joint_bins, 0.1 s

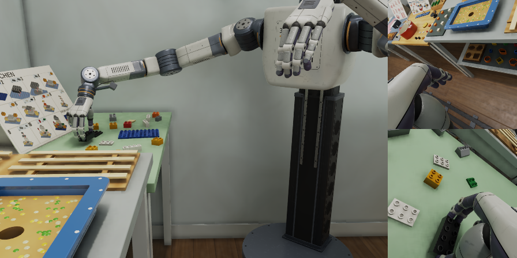R joints 46 62 -39 43 102 -64 -65, 563 -614 795, -1 -1 -100, 88 48 -1, 58, tips 15 6 125, 24 79 125, 6 79 125, -10 40 61, -21 39 55. L joints 75 38 -45 104 53 -103 45, 593 199 1085, 0 0 -100, -100 0 0, 96, tips 15 12 123, 21 -106 124, 4 -106 125, -13 -107 122, -28 -104 102. Torso joints 647. Base. Camera 1261 486 1150, -74 -61 -26, -63 77 -1

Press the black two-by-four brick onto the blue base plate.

115 146 121 155 133 148 156 116 128 128 128 128 128 128 128 128 128 128 128 128 128 128 127 128 128 128 127 128 128 128 255 128 128 128 128 128 128 128 128 128 128 128 128 128 128 128 128 128 128 128
